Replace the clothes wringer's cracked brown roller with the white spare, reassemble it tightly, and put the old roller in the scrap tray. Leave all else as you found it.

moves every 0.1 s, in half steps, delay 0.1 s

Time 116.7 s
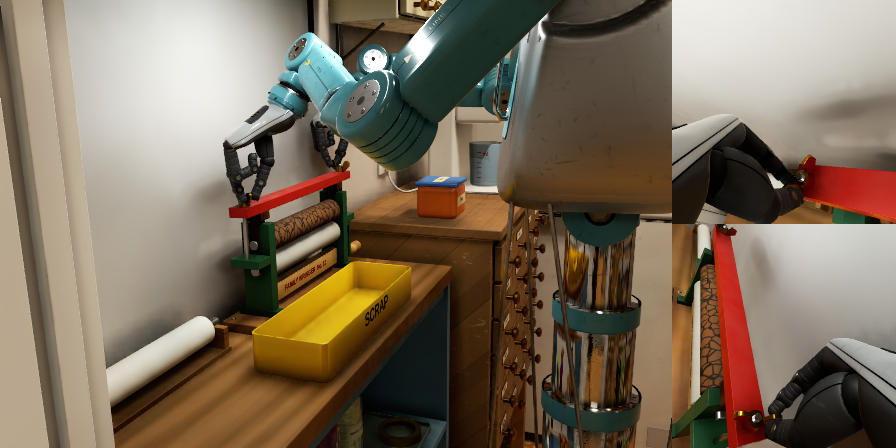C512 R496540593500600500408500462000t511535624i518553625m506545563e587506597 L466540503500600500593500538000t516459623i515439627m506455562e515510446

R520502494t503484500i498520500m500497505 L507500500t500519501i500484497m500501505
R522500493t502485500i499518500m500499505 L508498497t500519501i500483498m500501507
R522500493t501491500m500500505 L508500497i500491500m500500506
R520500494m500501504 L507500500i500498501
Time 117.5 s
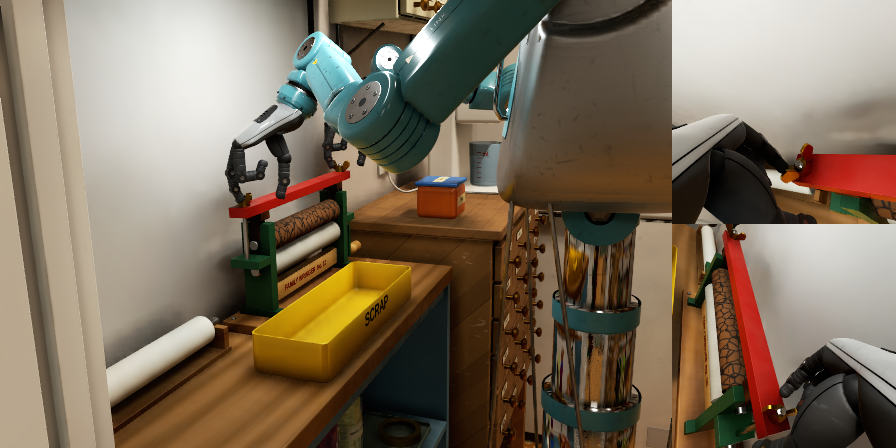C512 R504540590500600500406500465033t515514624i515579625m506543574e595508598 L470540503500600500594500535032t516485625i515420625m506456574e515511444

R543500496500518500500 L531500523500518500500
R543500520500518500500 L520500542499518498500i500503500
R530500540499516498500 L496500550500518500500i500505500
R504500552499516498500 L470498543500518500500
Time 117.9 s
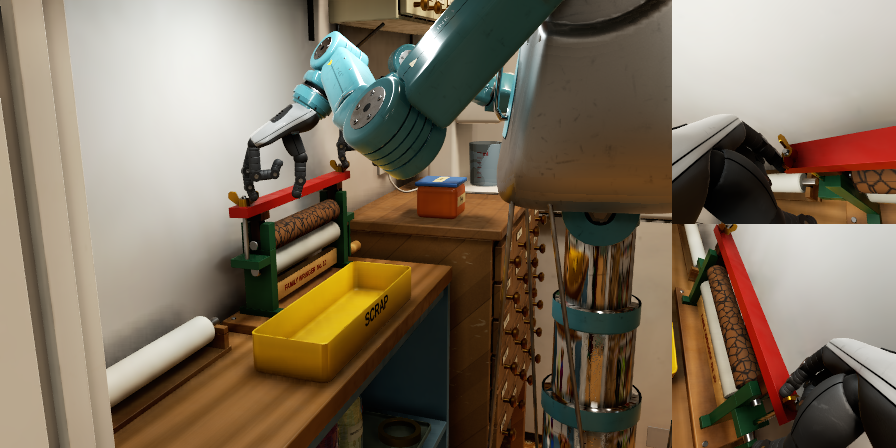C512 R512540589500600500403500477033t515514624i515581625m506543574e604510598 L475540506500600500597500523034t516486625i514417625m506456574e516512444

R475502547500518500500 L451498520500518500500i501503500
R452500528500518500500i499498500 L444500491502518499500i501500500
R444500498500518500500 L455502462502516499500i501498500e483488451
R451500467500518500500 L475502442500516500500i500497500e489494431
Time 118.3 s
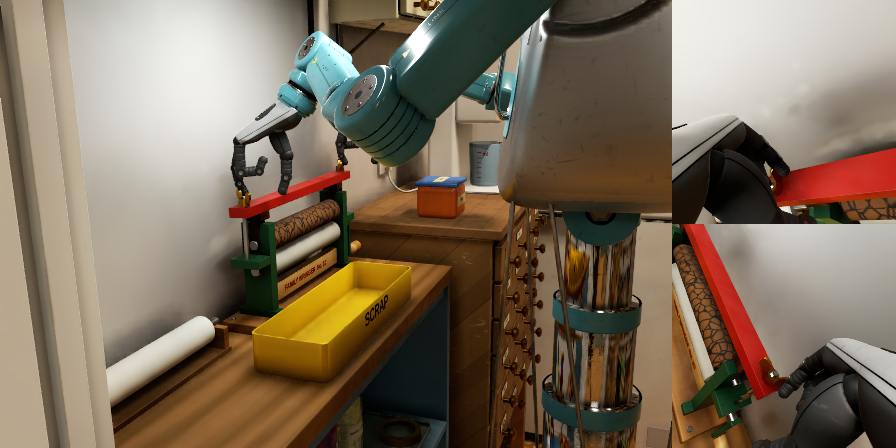C512 R509540598500600499401500490032t515514624i516577625m506543574e602509599 L467540511500600500600500510030t516486625i515425625m506456574e513509445

R472500444500516500500i499503501 L503500438500516500500i500496500
R500498436501516502500 L530500447500516500500t499500500i499496500
R527498445501516502500i500502501 L547500470500516500500i499497500
R550500466500516500500 L556500498500518500500
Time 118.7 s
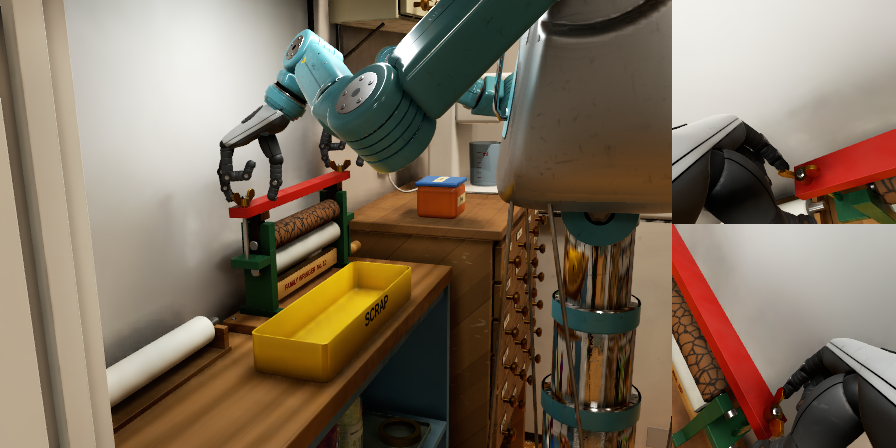C512 R503540589500600500400500503033t515514624i514579626m506543574e596513593 L467540500500600500600500497032t515486625i516420625m506456574e513509431

R556500495499514498500 L547500525500514500500
R548500527 L526500548i500504500
R527502549i501496499 L499498555i500505500
R497502559 L473498550i501505500
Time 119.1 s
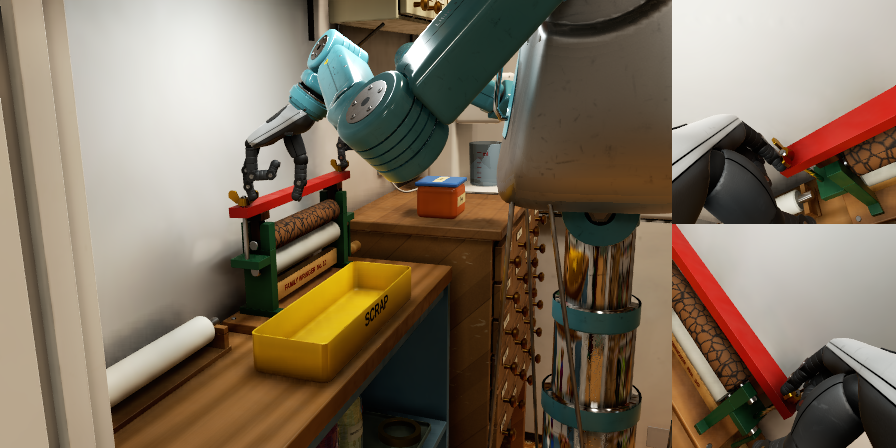C512 R513540586500600499401500512035t515514624i515583626m506543574e605515593 L475540503500600500599500489034t515486625i514417625m506456574e515511431

R471500552i500496499 L453500530
R449498528 L443500500i501500500
R441500497i499501500 L451500472i501498501
R451500467i499503500 L471500450e493490455
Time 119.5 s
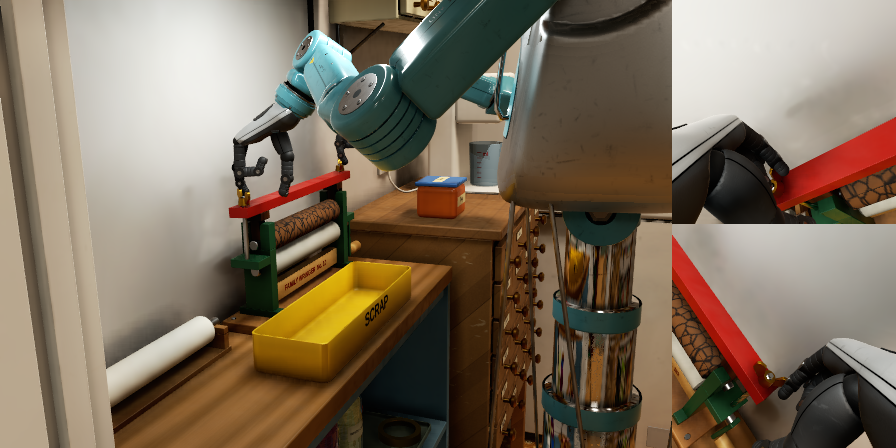C512 R509540596500600499401500512031t515514624i516575625m506543574e601512595 L468540510500600500599500488030t515486625i515424625m506456574e512509438

R477498448i499504500 L498500444i500497500
R507498444 L528500451500500500500i499497500
R533500455i500503500 L547500470i499498500
R552500477 L556500498
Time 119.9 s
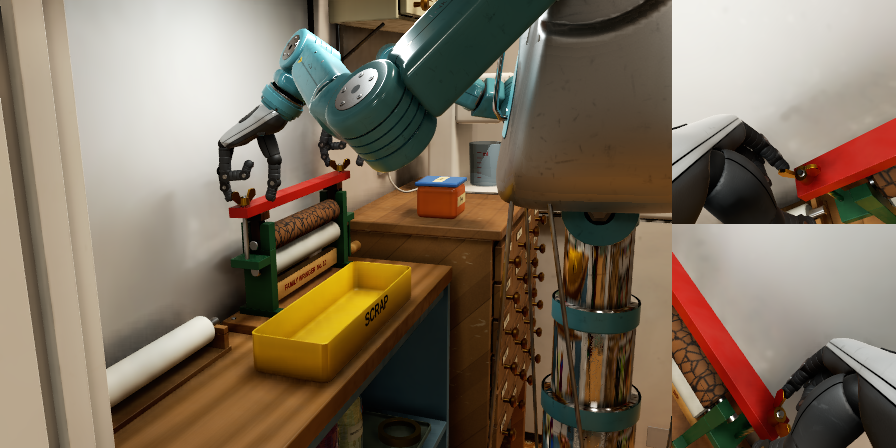C512 R503540587500600499401500512033t515514624i514580625m506543574e596514591 L466540500500600500599500488032t515486625i516420626m506456574e513508428

R555500505i501499501 L548500527
R543500534i502497501 L530500547
R522500553i501495500 L504498554i500505499
R493502559i500494500 L477498553i501505499
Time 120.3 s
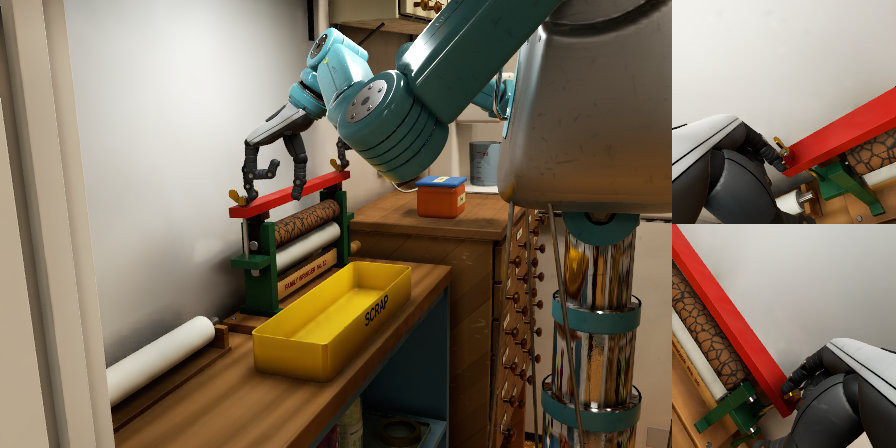C512 R513539587500600499401500512035t515514624i515584626m506543574e605514593 L475540503500600500599500489034t515486625i514417626m506456574e515511430

R466500548i499496500 L456500535
R447500524i499499500 L445500507i501499500
R444500493 L450500477e484484482
R456498464i499503500 L467500452i500497501
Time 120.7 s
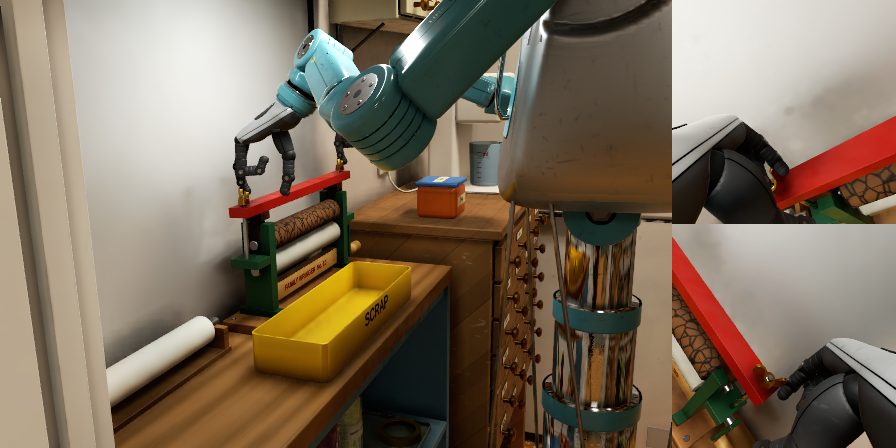C512 R508540596500600499401500512031t515514624i516575626m506543574e601512595 L468539510500600500599500488030t515486625i515424625m506456574e512509438

R480498446i499504500 L493500445i500496501
R511498443i500504500 L523500450
R537500457 L543500468
R553500483i501501500 L554500492
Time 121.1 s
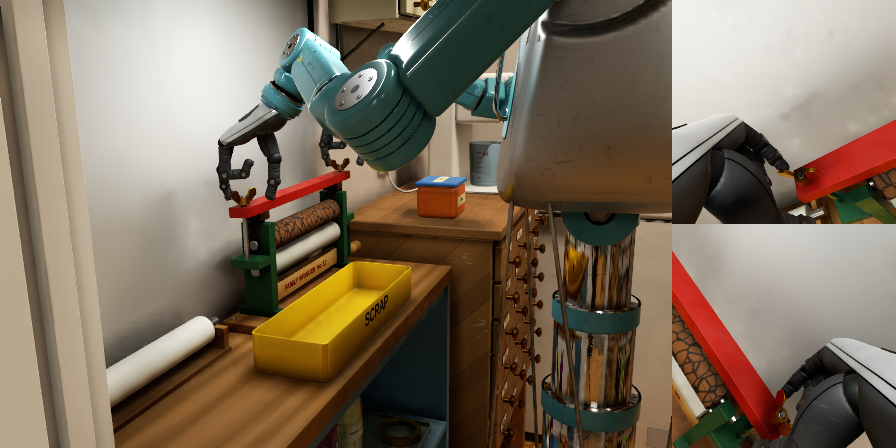C512 R503539587500600499401500512033t515514624i514580625m506543574e596514592 L466539500500600500599500488033t515486625i516420626m506456574e512508428

R554500513i501499500 L551500520i499502500
R542500540i501497500 L533500545
R516500554i500495500 L509500556i500505500
R486500556 L482498554
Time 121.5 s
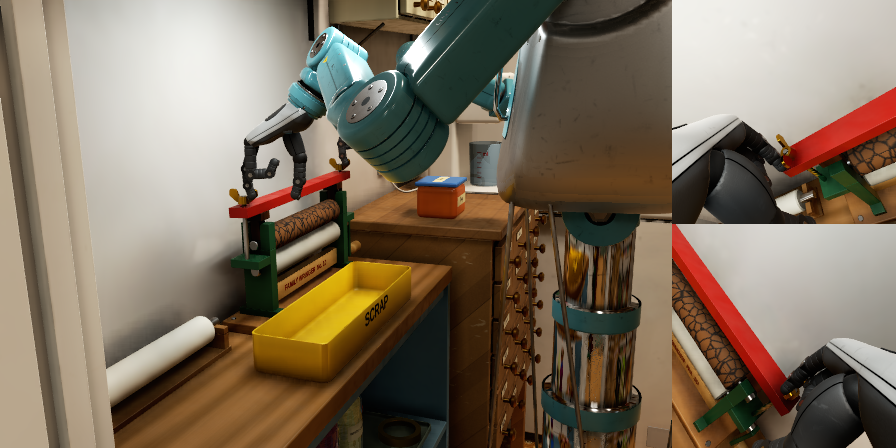C512 R513539587500600499401500512035t515514624i516583626m506543574e605514594 L475539502500600500599500489034t515486625i514417626m506456574e515511430

R460500545i499497499 L458500539i501503500
R444500519 L444500512i501500500e479480511
R445500488i499502500 L448500481
R461500458i499504501 L465500456i500497500
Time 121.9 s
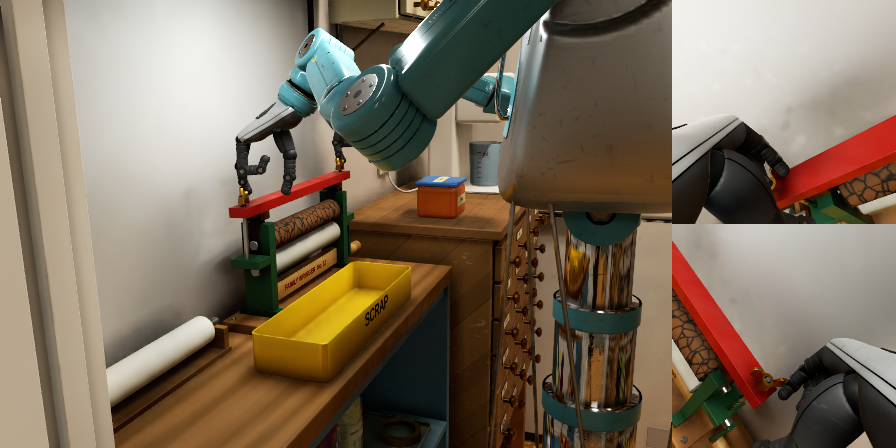C512 R507539596500600499401500512030t515514624i515575625m506543574e600512596 L469539510500600500599500488030t515486625i515424625m506456574e512508438

R487498446i500504501 L490500447
R512498452 L514498455i500496500
R527500468i501502500 L526500469
R530500483 L528500484i499499500
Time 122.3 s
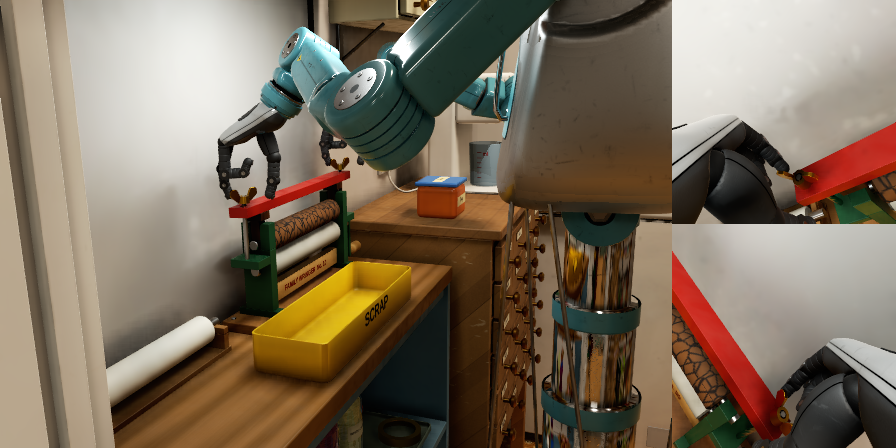C512 R504539587500600500401500512033t515514624i514580626m506543574e596514592 L466539501500600500599500488032t515486625i516421626m506456574e512508429

Ri501499500
R495502503i500499500 L495502503i499501500
R477506512 L479504511i500501500
R468508520i500499500 L468506520
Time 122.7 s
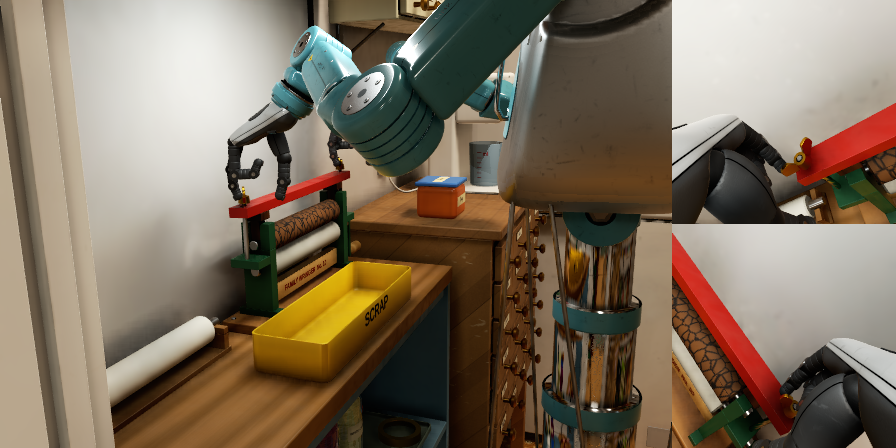C512 R507539585500600499401500512033t515514624i515581625m506543574e598514592 L469539499500600500599500488032t515486625i515420625m506456574e513509427

R468508525 L469508527
R478506526 L478508526
R489504519 L489504519
L496502509
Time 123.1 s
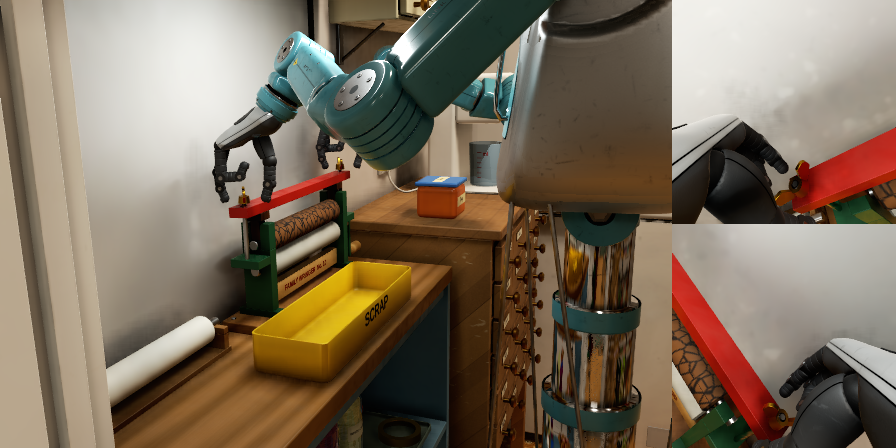C512 R501541590501600499401501512033t515514624i515580626m506543574e594513592 L463541504500600500599500488032t515486625i515420625m506456574e511508433

R499500503
hold
hold
Rt500505501i500495500 L500500500500498500500t500495500i500505500
R500500500503498501500t500510501i500489500 L500500500500496500500t500489500i500511500
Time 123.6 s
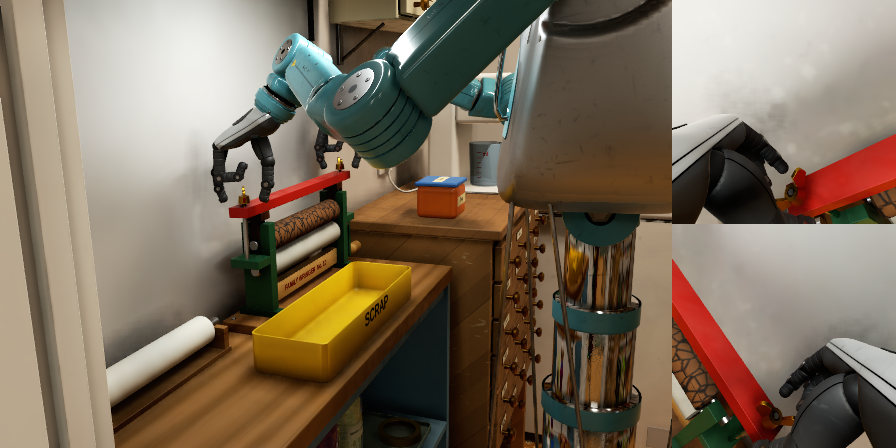C512 R500541591500600499401500512033t515514624i515580626m506543574e593512592 L462541505500600500599500488032t515486625i515420625m506456574e511508434

R500500500503496501500t500512500i500488500 L500500500500494500500t500488500i500512500
R500500500500496500500t500512500i500487500 L500500500500494500500t500489500i500513500
Rt500511500i501487500 Lt500489500i501513500
Rt500510500i500494500 Lt500490500i500506500
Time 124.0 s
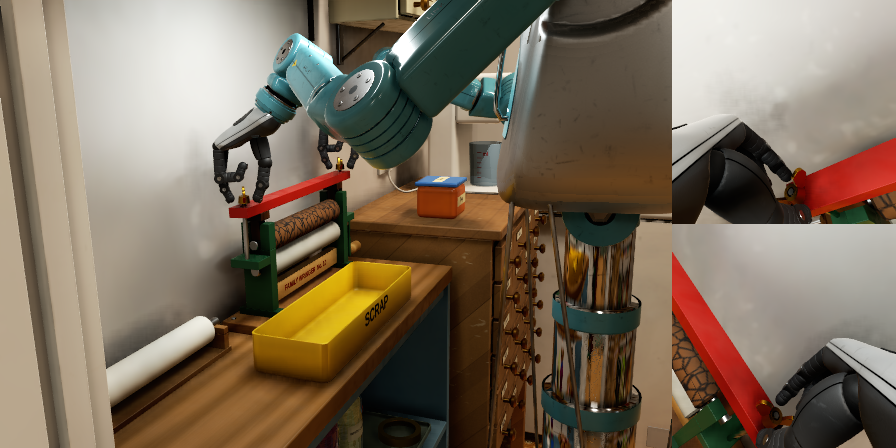C512 R500541591500600500400500510014t515526625i515567626m506543574e594512593 L462541505500600500600500492014t515474625i515433626m506456574e512508435

Rt500504500i500495500 Lt500496500i500505500
Rt500502499i500496499 Lt501499499i501504499
Rt501505497i502491497m500500498 Lt501496498i502509497m500500499
Rt501509497i502489496m500500497 Lt501491497i502512496m500500497
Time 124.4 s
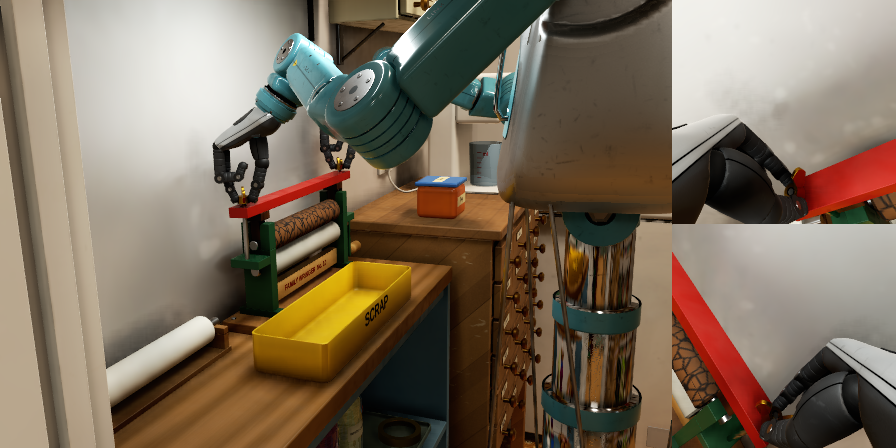C512 R500541591500600500400500510005t515532625i515560626m506543574e594512593 L462541505500600500600500492005t515468625i515440626m506456574e512508435

Rt501511497m500500497 Lt501489497
R502492499m500500497 L502492499m500500497
R502484499m500500497 L500484500m500500497
R500472500t502510497i502490497m500500497 L500472500m500500497
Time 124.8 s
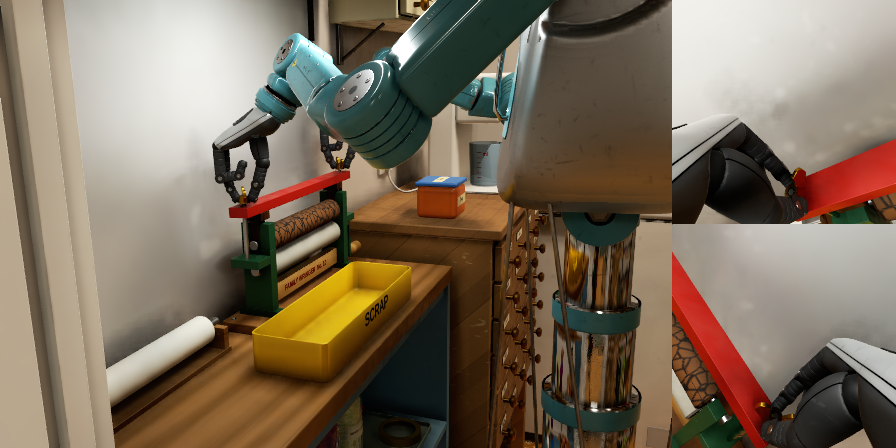C512 R500540591500600500400500510004t515533624i516559625m506544571e594512593 L462541505500600500600500492003t515467624i516441626m506456571e511508435

R503464498m500500497 L504462495
R522464498500510500500 L521464473m500500497e494492473
R542470499500520500500m500500497 L541476445e506498442
R562490496500530500500 L552500422
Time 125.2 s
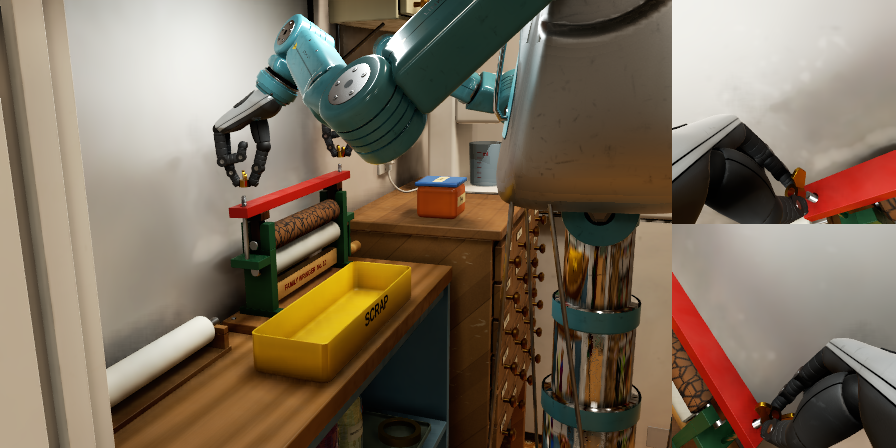C512 R502534591500600500401500512004t515533624i517559626m506544567e594511594 L464534503500600500600500492004t515468624i516442626m506456568e510506433

R571510495500534500500m500500497 L550522411500502500500m500500497
R568530495500536500500 L535544409499510498500
R562542496500534500500 L517556411499520498500
R552562496499524498500m500501499 L499566413500526500500m500499498
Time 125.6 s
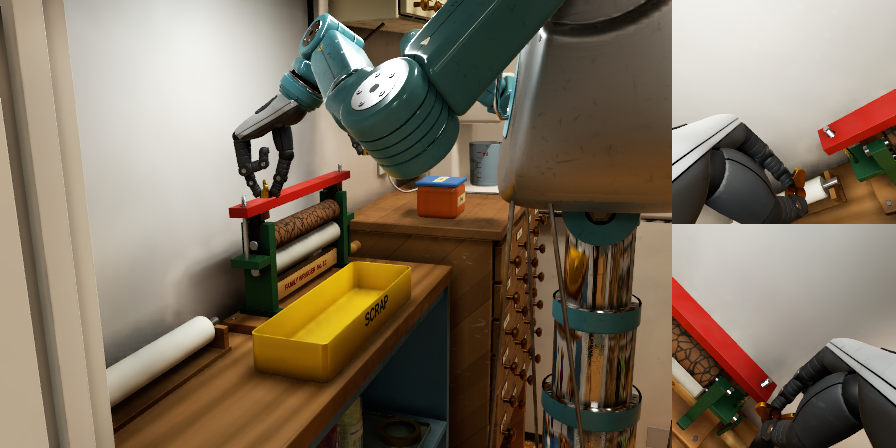C512 R516535590499600500406499535004t515533624i517559626m507544564e605515592 L473537485500600500599500489004t515468624i516442626m506456564e517507413

R543580496501514497500 L491570415500528500500
R529594498 L486572419500528500500
R519600497 L484574420500528500500
R512602497500500500500 L486580426500528500500
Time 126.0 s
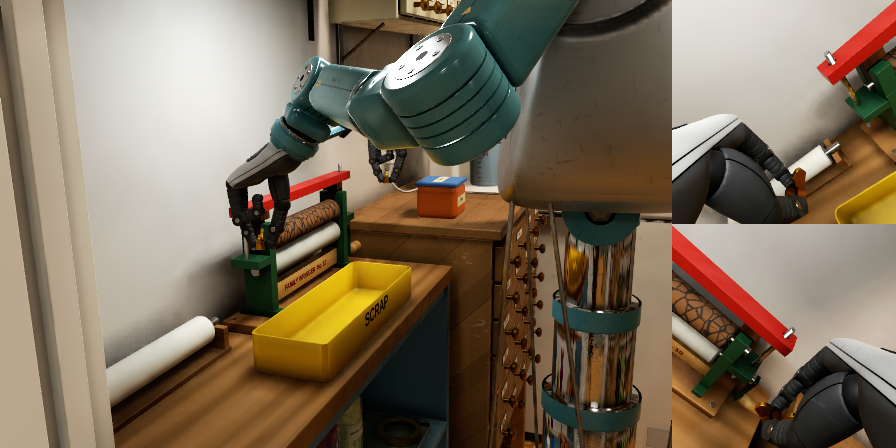C512 R525551589500600500412500547004t515533624i517559626m507545563e617519587 L472552467500600500595500469004t515468624i516442626m507455563e525500392

R511602498 L489586438500524500500
R511602498 L492596458500514500500e510506496
R511602498 L495604477
R511598498 L497606492
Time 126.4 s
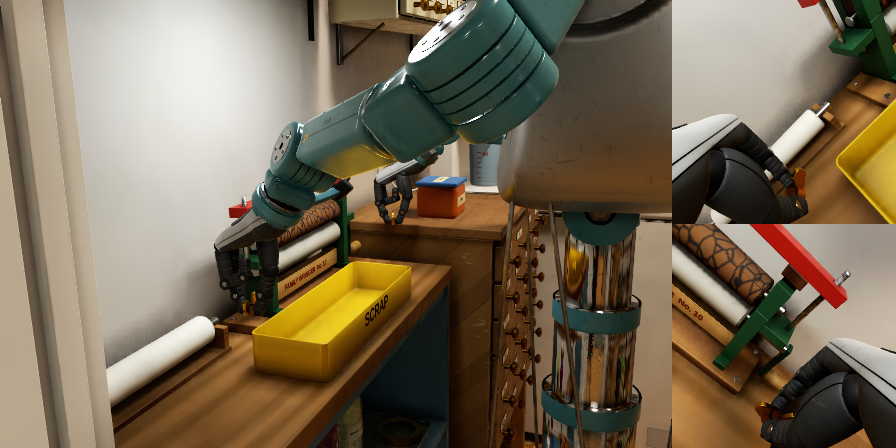C512 R528573589500600500412500547004t515533624i517559626m507545563e622522581 L470571453500600499589500454004t515468624i516442626m507455563e529497385

R511588498t503509497 L501602497
R506564498 L500574500
R502540499 L501544502
R498524501 L501526502
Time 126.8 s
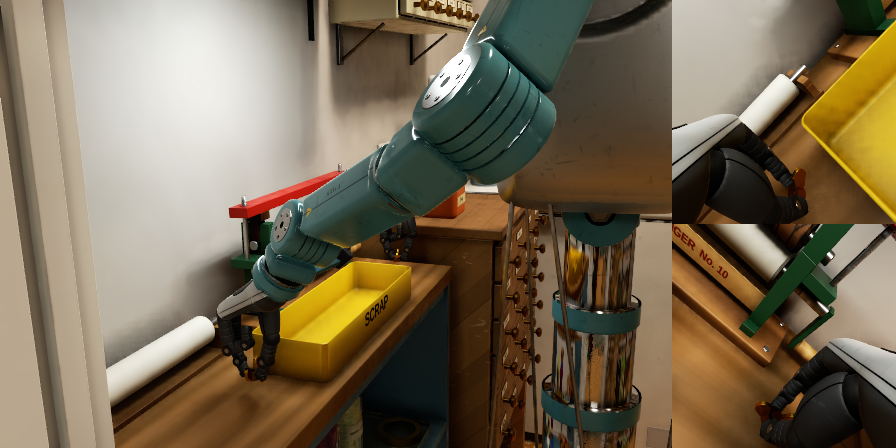C512 R530592588500600500412500547004t516533624i517559626m507545563e622525576 L469591452500600500589499454004t515468624i516442626m507455563e531506393

R500518500 L500518500
L499510498
L500504500
hold
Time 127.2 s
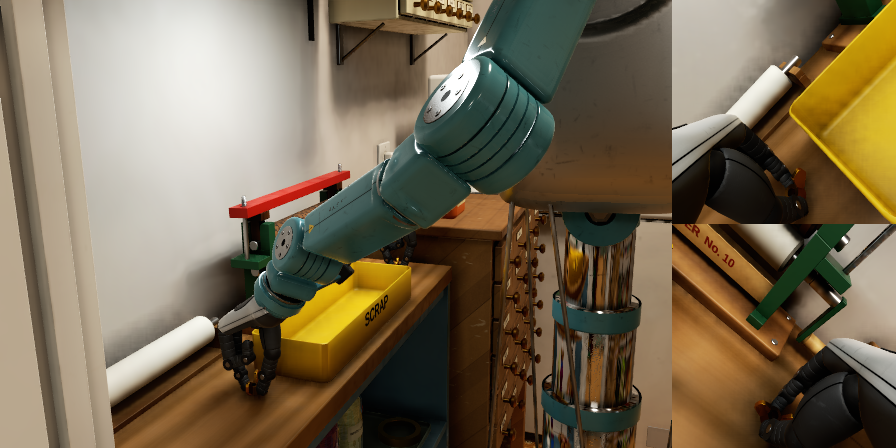C512 R530595588500600500412500547005t516532624i517558626m507545563e621525575 L469595452500600500589500454004t515468624i516442625m507455562e532508395

hold
Rt501505499i500495498 Lt500495499i501505499
R500502500t500501500i500500501 L500502500t500499500i500499500
R501500502t500499500i500501500 L500500500t500501500
R501496502t500499500i500502500 L500496500t500501500i499498500
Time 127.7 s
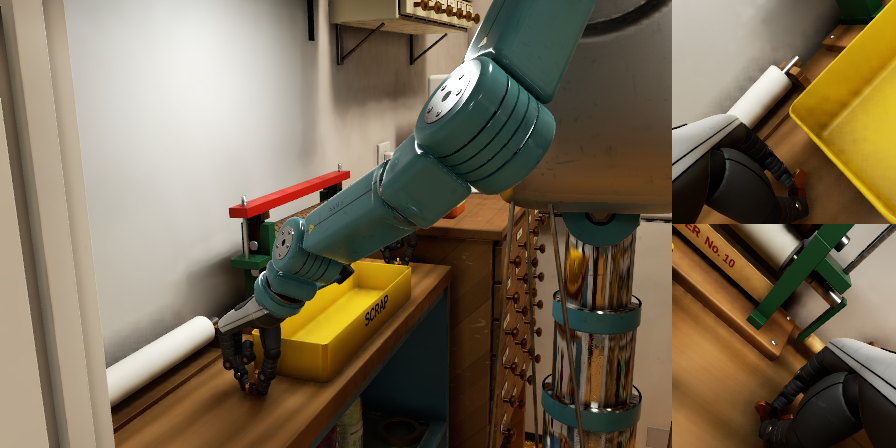C512 R530595588500600500412500547006t516531624i517558626m507545563e621525575 L469595452500600500589500454005t515469625i516442626m507455562e532508395

R500476500t500499499i500503499 L500482500t500502500i499498500
R500450500t500498500i500503500 L500464500t500503500i500498500
R500424500t500492500i500510500m500500502 L502452499t500508500i500491500m500501504
R500408500t500488500i499513500m500499507 L500444500t500511500i500487500
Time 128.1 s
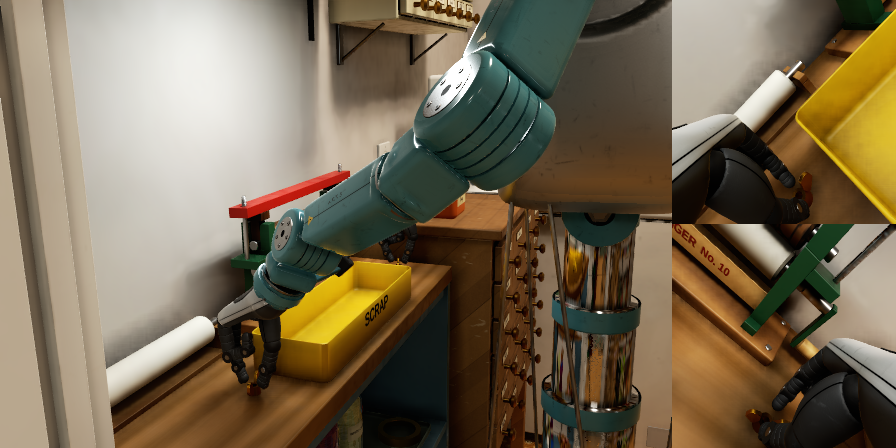C512 R530590588500600500412500547009t516530624i517561625m507545563e622525576 L469591452500600500589500454009t515471625i515439626m507455562e532507393

R500400500t500492500m500498508 L500434500t500508500m500501508
R497398495t499496500i499505500m500499507 L500428500m500501507
R489400486m500500504 L500424504m500500506
R478404473m500501503e465496513 L502424511501502502500
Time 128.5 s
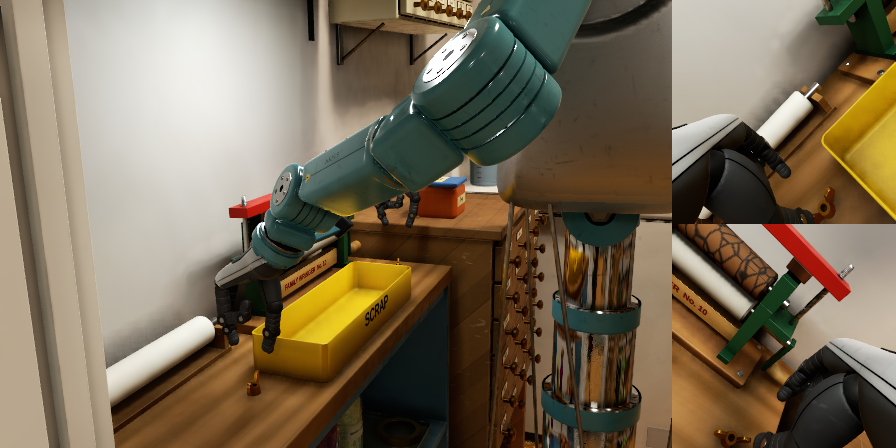C512 R529569588500600500412500547024t516520624i516574625m507543571e624522581 L470578452500600500589500454024t515481625i515427626m507457571e530500387

R466414458e444502502 L505432518504500507500m500500502
R457424447 L506438527508498512500e501484487
R450434437 L509444537509498518500e507498493
R447440432 L511446543510496522500e513512499
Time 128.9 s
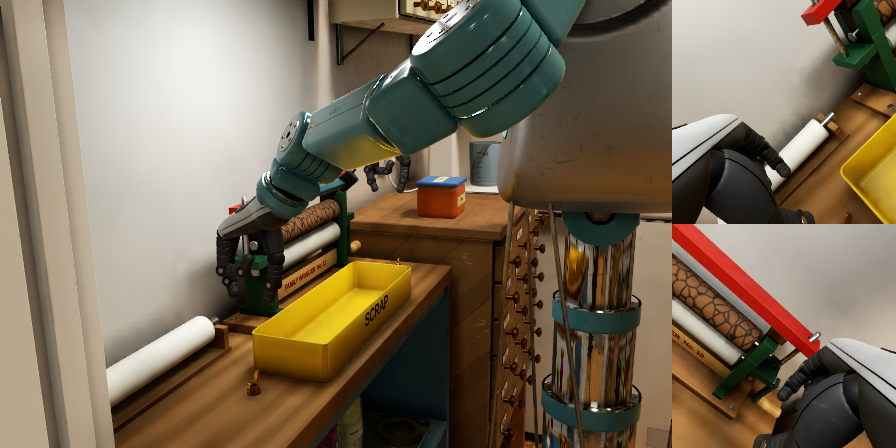C512 R523550580500600500412500547025t515519624i516574626m507544574e614523581 L470563456495600502589505454025t515481625i515426626m507457574e530494383

R442448428 L514450548512496523500
R439454427 L515454550513496525500
R433462429500498500500e411484472 L513454551512496526500
R429472429500496500500e411466495 L512454552511498524500
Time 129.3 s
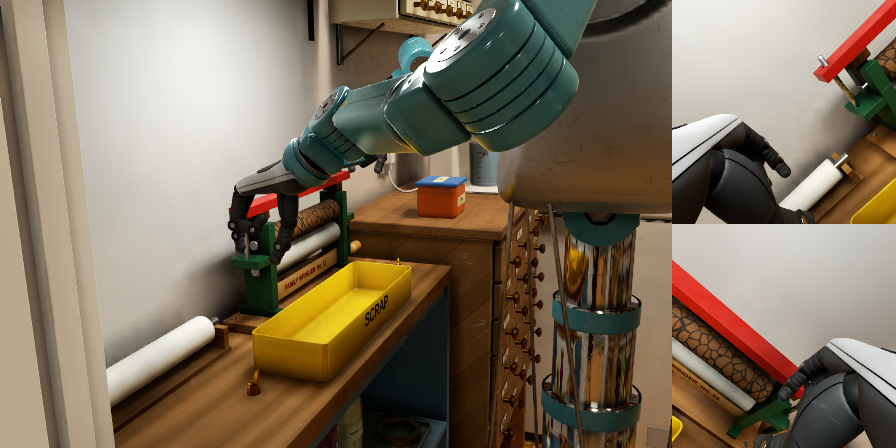C512 R511539565500600500412500547025t515519624i516574626m507544574e594523573 L472551466478597510587524458025t515481625i515426626m507457574e533499384

R424486432498494501500e413456508 L513454554511498524500
R423496438498492501500e422458497 L514456552511496524500
R434502449498492501500e442470483 L512464542510496520500
R449504461498492501500 L508472531507498515500
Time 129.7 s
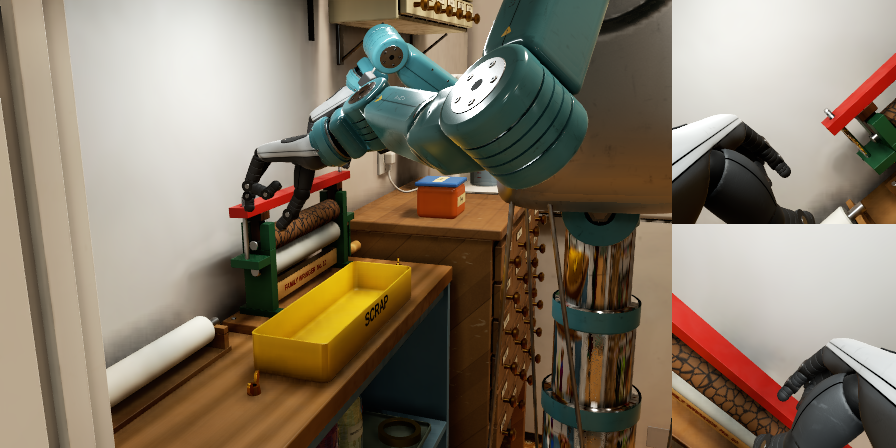C512 R495535550500600500410500543025t515519624i516574626m507544574e576515572 L475541478461590517582543463025t515481625i515426626m507457574e537507390

R473504479 L505484518505500508500
R491502494
hold
hold
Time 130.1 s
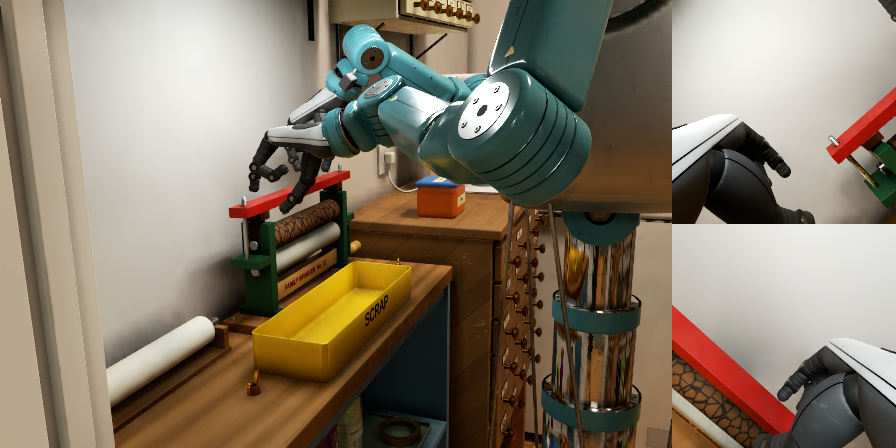C512 R488536545500600500408500540025t515519624i516574626m507544574e570513569 L476537482454586521579550465025t515481625i515426626m507457574e539511393

hold
R500500500
Rt500499500i500502500
Rt500493501i500510501m499501511
Rt500482501i503521501m498514534
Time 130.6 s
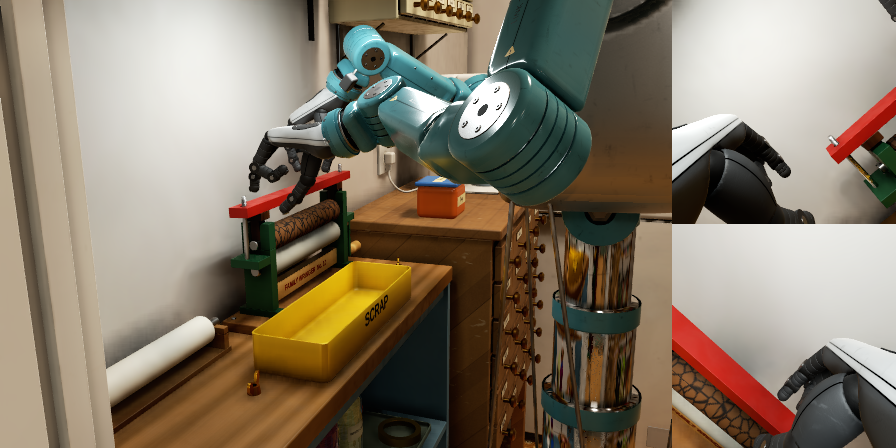C512 R488536545500600500408500540026t515519624i516576626m507544575e570513569 L476537482454587521579550465025t515481625i515426626m507457574e539511393

Rt500475500i505523500m498537546
Rt500479498i504517498m498556536
Rt500486497i503511497m500541515
Rm500524501
